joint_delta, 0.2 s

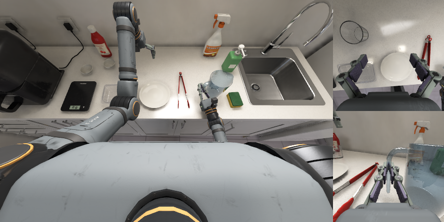R joints -25 10 102 -26 24 -149, 501 -200 84, 96 26 11, 26 -97 4, 6. L joints 41 -12 84 -7 -112 2, 620 129 182, 23 -6 -97, -2 -100 6, 106. Torso joints 829. Camera 112 -1 628, 39 0 -92, 0 -100 0

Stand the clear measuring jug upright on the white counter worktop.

R505501490503504497494 L501500498500501500500
